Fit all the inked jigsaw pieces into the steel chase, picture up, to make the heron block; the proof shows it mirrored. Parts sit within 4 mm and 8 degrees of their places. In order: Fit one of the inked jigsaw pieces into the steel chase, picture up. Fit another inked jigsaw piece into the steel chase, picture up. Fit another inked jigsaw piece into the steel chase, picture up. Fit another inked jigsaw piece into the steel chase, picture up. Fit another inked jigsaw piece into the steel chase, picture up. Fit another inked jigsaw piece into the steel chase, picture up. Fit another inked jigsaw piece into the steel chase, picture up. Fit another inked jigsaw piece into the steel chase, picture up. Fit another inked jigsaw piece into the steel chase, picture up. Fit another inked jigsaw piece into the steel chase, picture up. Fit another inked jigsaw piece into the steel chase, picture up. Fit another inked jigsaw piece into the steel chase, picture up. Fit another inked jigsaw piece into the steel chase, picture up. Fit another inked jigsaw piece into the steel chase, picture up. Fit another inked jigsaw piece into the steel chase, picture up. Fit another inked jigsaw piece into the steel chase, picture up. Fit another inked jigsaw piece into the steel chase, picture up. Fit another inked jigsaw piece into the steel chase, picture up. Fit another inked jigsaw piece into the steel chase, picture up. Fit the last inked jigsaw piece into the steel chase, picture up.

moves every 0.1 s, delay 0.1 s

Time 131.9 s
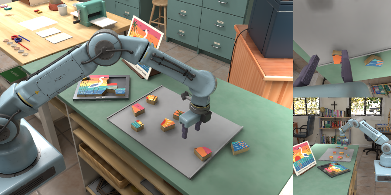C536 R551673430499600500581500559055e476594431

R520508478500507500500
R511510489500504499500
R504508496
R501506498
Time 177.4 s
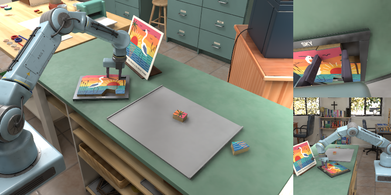C536 R465684545490599498599511505050e419593497

hold
hold
hold
R501498500
R501495500
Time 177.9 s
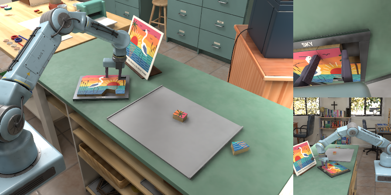C536 R465684545489599498599511505053e419593497

R501491500
R501487499500500500503
R503482496
R507478492500502499500
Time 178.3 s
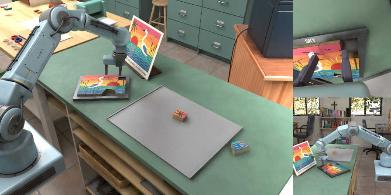C536 R466678544490599498599510505056e418590495

R518482481500505499500
R528489470500507499500
R538494461500509499500
R541498457500511499500
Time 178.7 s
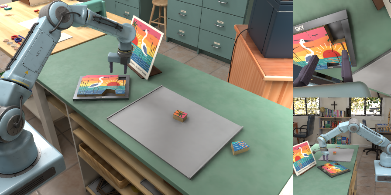C536 R477672532491600499599509495056e423584489

R544500454500512498500
R544500454500511498500
R544500454500511498500
R545500454500511498500
